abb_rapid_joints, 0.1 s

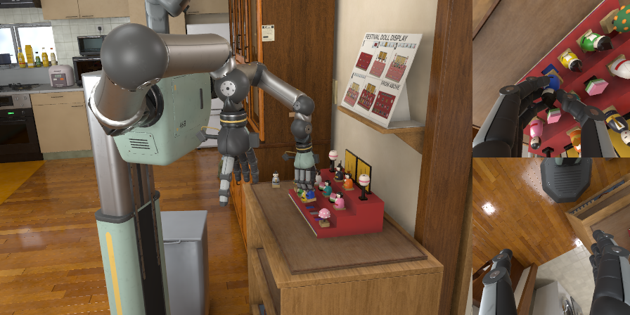R joints 121 48 -95 144 -84 27 97, 337 -185 369, 0 0 -100, 0 100 0, 126, tips 0 -75 145, 23 74 147, 0 74 147, -23 74 147. L joints 81 85 -104 120 -67 -20 16, 383 449 133, 12 9 -99, 28 95 13, 17, tips 0 15 145, 23 -11 145, 0 -19 147, -23 -11 145. Torso joints 781. Base. Camera 674 -1021 727, -35 88 -30, 93 36 -4
T_ROB_R: MoveAbsJ [121.2,47.9,-94.8,144.3,-83.6,27.1,97.1], vmax, fine, tool0;
T_ROB_R: g_MoveTo 126.1;
T_ROB_R: Set_thumb [0.0,-75.3,145.1];
T_ROB_R: Set_index [23.0,73.6,146.7];
T_ROB_R: Set_middle [0.0,73.6,146.7];
T_ROB_R: Set_ring [-23.0,73.6,146.7];
T_ROB_L: MoveAbsJ [81.1,84.7,-103.7,120.3,-67.5,-20.4,15.8], vmax, fine, tool0;
T_ROB_L: g_MoveTo 16.7;
T_ROB_L: Set_thumb [0.0,15.4,144.5];
T_ROB_L: Set_index [23.0,-11.1,145.4];
T_ROB_L: Set_middle [0.0,-19.0,146.9];
T_ROB_L: Set_ring [-23.0,-11.0,145.4];
Set_torso [780.7];
Set_base [0.0,0.0,0.0];

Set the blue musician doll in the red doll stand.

T_ROB_R: MoveAbsJ [121.2,47.9,-94.8,144.2,-83.6,27.1,97.0], vmax, fine, tool0;
T_ROB_L: MoveAbsJ [78.9,84.2,-104.8,119.2,-63.8,-22.1,14.4], vmax, fine, tool0;
T_ROB_L: g_MoveTo 2.0;
T_ROB_L: Set_thumb [0.0,11.4,143.3];
T_ROB_L: Set_index [23.0,-10.8,145.3];
T_ROB_L: Set_middle [0.0,-11.9,144.9];
T_ROB_L: Set_ring [-23.0,-10.7,145.3];
